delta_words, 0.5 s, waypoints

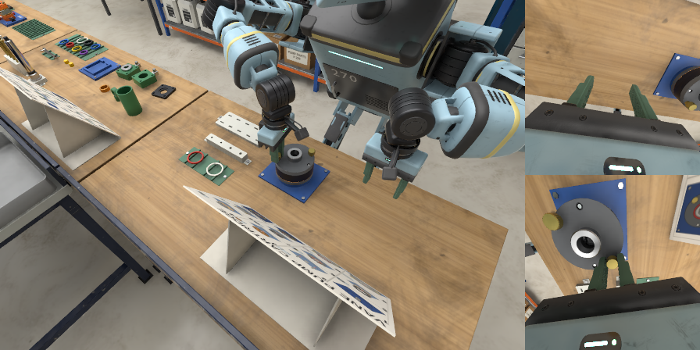R 0 606 564, -1 100 0, -53 0 -85, 19. L 241 560 410, 0 100 -1, -76 1 64, 64. Base. Camera 1522, -5 77 63, 100 7 0

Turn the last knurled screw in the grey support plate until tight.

R right 1 away 1 cw 3 open 15 L away 1 tipaway 0 B501500500
